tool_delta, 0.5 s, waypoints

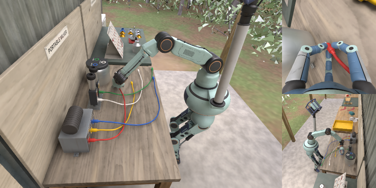R -131 755 1042, -18 71 68, 20 70 -68, 14, tips 0 -13 145, 14 8 146, -14 7 146. Base. Camera 1607, 5 63 78, 100 -8 0

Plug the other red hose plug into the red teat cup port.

R500494494500500500486t500507496i486492493m514492492 B500500500
